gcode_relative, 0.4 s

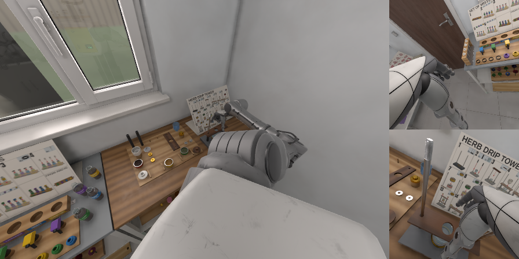R 219 -776 142, 8 20 -98, 84 -54 -5, 73, tips 9 -10 133, 17 112 134, 7 47 80, -11 44 71. L 451 510 372, 0 0 -100, -100 0 0, 104, tips 9 10 133, 25 -112 135, 6 -113 135, -11 -113 131. Base. Head -66 44. Camera 84 -76 774, 29 -66 -70, -91 -40 0

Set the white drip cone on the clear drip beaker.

T1 G91 G1 X-21.2 Y13.8 Z13.5 A0.0 B0.0 C0.5 S57.2
T1 M100 (thumb) 2.7 12.8 1.5
T1 M100 (index) 0.0 -9.3 1.2
T2 G91 G1 X0.4 Y-0.3 Z0.0
